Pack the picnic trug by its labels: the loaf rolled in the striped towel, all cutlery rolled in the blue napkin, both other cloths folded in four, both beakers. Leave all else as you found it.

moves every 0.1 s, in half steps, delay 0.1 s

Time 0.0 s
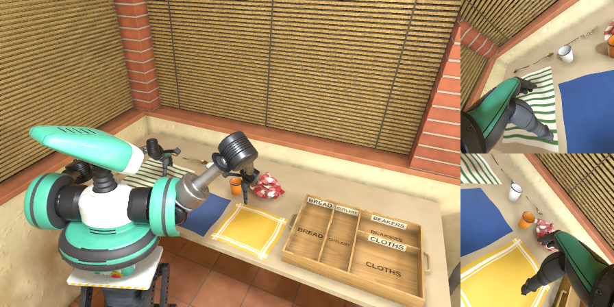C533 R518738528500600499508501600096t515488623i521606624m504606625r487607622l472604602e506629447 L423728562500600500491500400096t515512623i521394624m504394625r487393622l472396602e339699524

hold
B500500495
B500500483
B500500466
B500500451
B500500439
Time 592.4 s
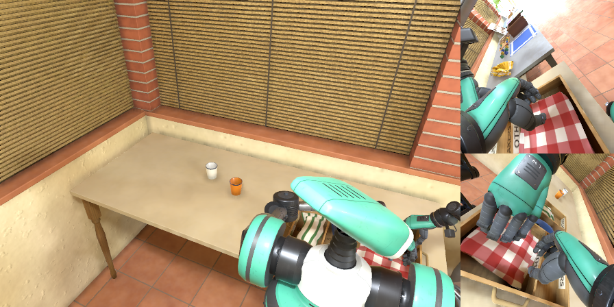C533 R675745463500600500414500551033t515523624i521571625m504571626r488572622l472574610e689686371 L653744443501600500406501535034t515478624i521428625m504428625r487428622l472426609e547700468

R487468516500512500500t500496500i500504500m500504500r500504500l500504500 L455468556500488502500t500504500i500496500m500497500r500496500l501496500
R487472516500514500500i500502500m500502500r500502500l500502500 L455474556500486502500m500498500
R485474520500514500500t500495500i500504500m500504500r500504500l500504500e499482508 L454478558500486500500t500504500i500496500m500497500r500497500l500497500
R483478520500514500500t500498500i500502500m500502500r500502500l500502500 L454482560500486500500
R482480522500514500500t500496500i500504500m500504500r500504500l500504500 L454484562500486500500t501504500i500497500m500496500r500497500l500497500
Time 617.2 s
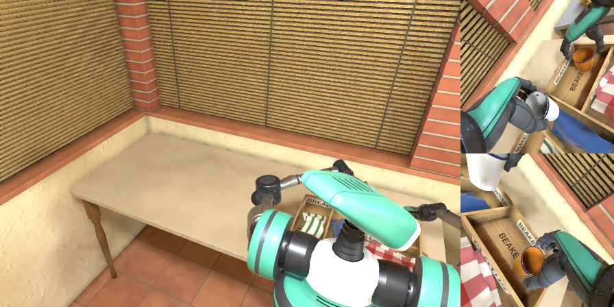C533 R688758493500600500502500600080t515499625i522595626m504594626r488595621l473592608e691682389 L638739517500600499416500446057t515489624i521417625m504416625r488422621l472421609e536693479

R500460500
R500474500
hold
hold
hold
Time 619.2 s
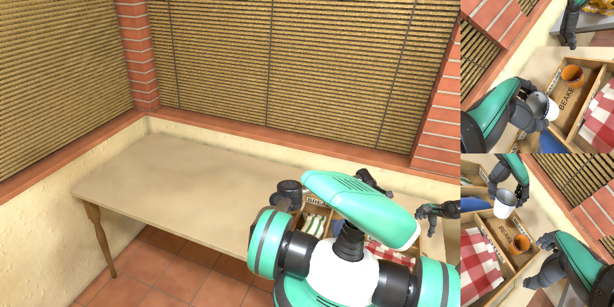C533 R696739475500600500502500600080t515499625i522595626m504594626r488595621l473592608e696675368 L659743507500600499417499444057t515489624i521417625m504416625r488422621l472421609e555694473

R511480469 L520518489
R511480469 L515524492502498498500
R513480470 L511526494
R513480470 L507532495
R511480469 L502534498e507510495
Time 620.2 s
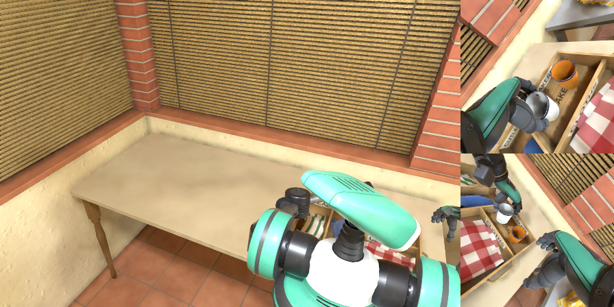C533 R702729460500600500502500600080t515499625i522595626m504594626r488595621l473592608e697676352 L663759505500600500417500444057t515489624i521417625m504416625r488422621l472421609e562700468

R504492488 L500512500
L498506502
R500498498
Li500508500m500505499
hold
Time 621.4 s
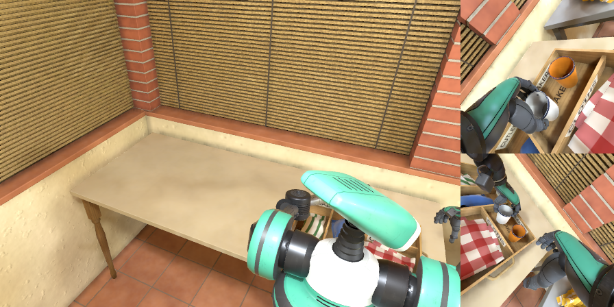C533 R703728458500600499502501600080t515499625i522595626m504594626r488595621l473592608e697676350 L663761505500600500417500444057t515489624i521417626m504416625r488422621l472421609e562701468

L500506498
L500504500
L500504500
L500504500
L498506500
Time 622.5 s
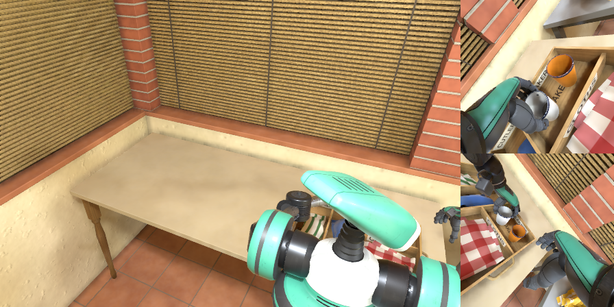C533 R703728458500600499502501600080t515499625i522595626m504594626r488595621l473592608e697676350 L664763505500600500417500444061t515491625i521415626m504414625r488422621l472420609e563702467

hold
Lt501488499i500507500
Lt500495500i500503500m500502500
Lt500501500i500499500m500499500
Lt500501500r500499500l500499500
Lt500501500i500498500m500498500r500498500l500498500
Lt500502500i500498500m500498500r500497500l500497500
Lt500504500i500496500m500496500r500495500l500496500
Lt500510500i500491500m500491500r500485500l500486498
Lm500493500r500486500l500487497
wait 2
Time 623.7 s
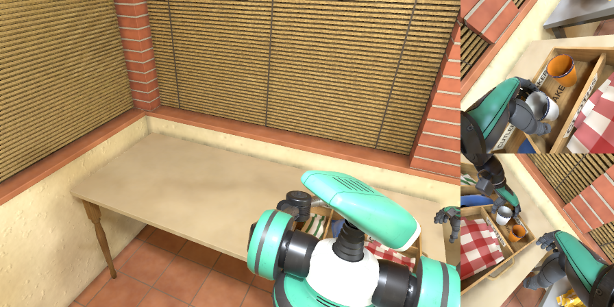C533 R703728458500600499502501600080t515499625i522595626m504594626r488595621l473592608e697676350 L664763505500600500417500444080t515501625i521406626m504406625r488406622l473407608e563702467

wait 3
L498500502
Lt500499500
hold
hold
L500488498
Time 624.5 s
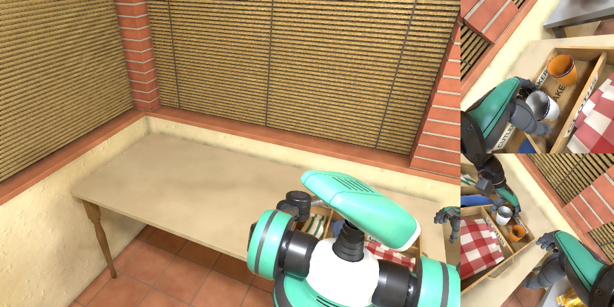C533 R702728458500600499502501600080t515499625i522595626m504594626r488595621l473592608e697676350 L663763505500600500417500444080t515501625i521406626m504406625r488406621l473408608e563702467

L500476498
L500462500500502500500
L498456500
L500446500
L498442498
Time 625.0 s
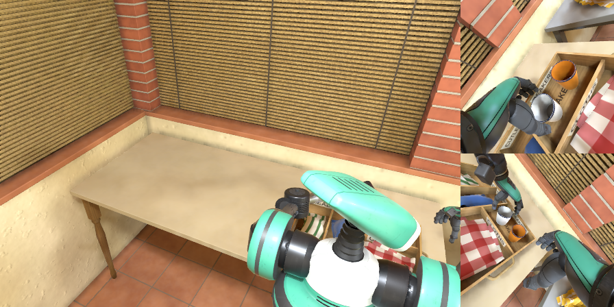C533 R702728458500600499502501600080t515499625i522595626m504594626r488595621l473592608e697676350 L663754505500600500417500445080t515500625i521406626m504406625r488405621l473408608e561698469

L490448500
L479454503498502502500
L465464507498504502500
L452474509500506500500e447488526
L446478510500506500500
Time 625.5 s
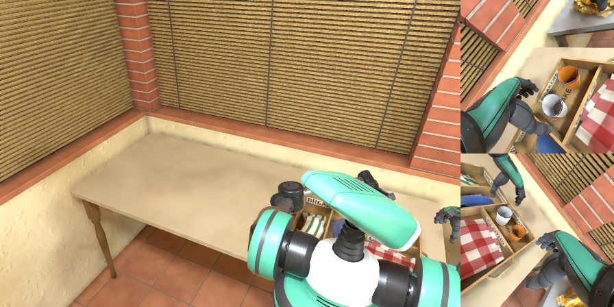C533 R703728458500600499502501600080t515499625i522595626m504594626r488595621l473592608e697676350 L657743506500600500415500447080t515500625i521406626m504406625r488405621l473408608e553694474

L444478509500506500500
L444480509
L444480509498506500500
L446480510498506502500
L444480511500506502500
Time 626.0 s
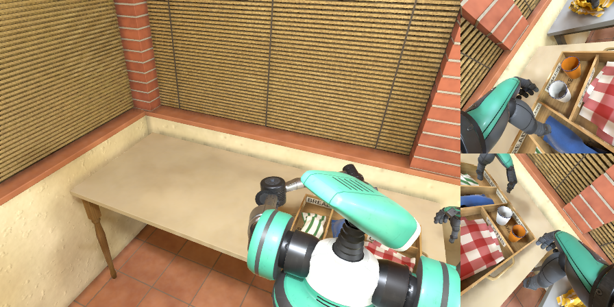C533 R703728458500600499502501600080t515499625i522595626m504594626r488595621l473592608e697676350 L643738508500600500413500450080t515500625i521406626m504406625r488405621l473408608e541694478

L444480509500506500500
L444480509498506500500
L444480509498506502500e449488504
L446478512500506502500
L446478510500504500500
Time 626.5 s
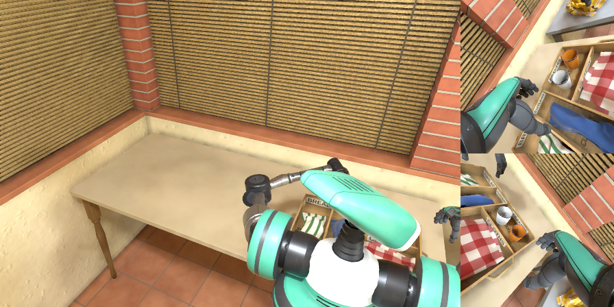C533 R702728458500600499502501600080t515499625i522595626m504594626r488595621l473592608e697676350 L627732511500600500410500455080t515500625i521406626m504406625r488405621l473408608e524691480

L444480509498504500500
L444480509500506500500
L444480509500506500500
L444480509500506500500
L444480511498506502500
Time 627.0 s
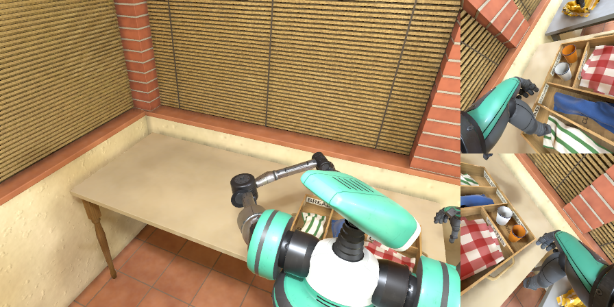C533 R702728458500600499502501600080t515499625i522595626m504594626r488595621l473592608e697676350 L613727514500600500408501460080t515500625i521406626m504406625r488405621l473408608e511691479

L446478512498506502500
L446478510500506500500
L444480509500504500500
L444480509500504500500e457488487
L448480510500506500500e463486488
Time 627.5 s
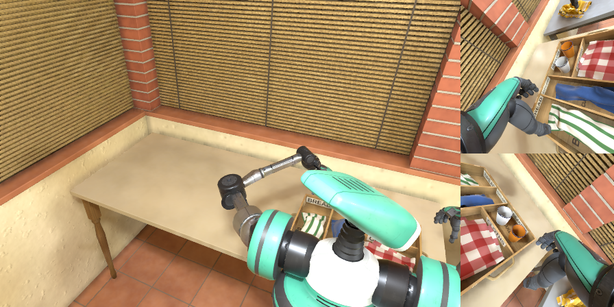C533 R702728458500600499502501600080t515499625i522595626m504594626r488595621l473592608e697676350 L598722516500600500407500464080t515500625i521406626m504406625r488405621l473408608e500689475

L452480509
L458484508498504502500
L465488507498504502500
L473492504
L481494503500502500500
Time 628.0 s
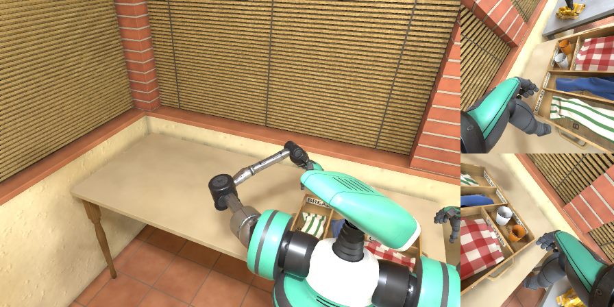C533 R702728458500600499502501600080t515499625i522595626m504594626r488595621l473592608e697676350 L588718518500600500405500467080t515500625i521406626m504406625r488405621l473408608e494687473

hold
hold
L500498500
hold
hold
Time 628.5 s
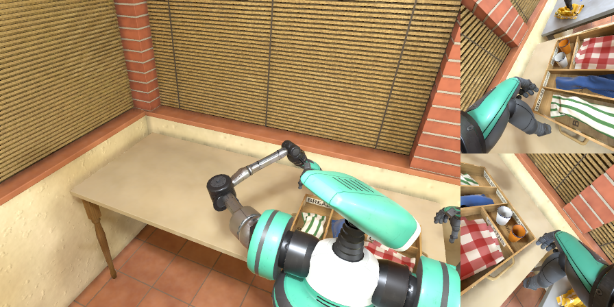C533 R702728458500600499502501600080t515499625i522595626m504594626r488595621l473592608e697676350 L587718518500600500405500468080t515500625i521406626m504406625r488405621l473408608e492687472

hold
hold
hold
hold
hold
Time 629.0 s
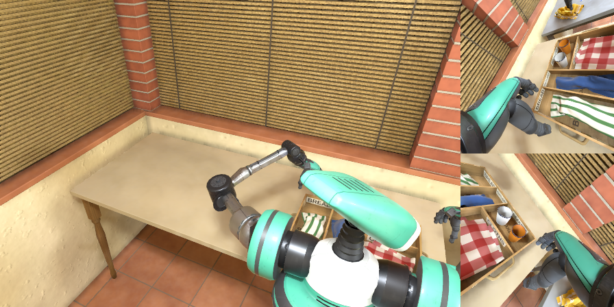C533 R702728458500600499502501600080t515499625i522595626m504594626r488595621l473592608e697676350 L587717518500600500405500468080t515500625i521406626m504406625r488405621l473408608e492687472

done
